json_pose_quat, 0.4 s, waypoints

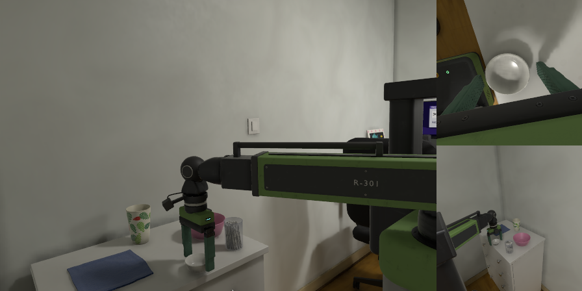R 299 -527 29, 0 0 -100, 0 -100 0, 98. Camera 722 121 426, -62 -78 -10, -78 62 -4
{"arm": {"position": [0.299, -0.527, 0.029], "rotation": [0.000, -1.000, 0.000, 0.000], "gripper": 0.098}}

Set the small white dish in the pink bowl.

{"arm": {"position": [0.300, -0.527, 0.029], "gripper": 0.070}}
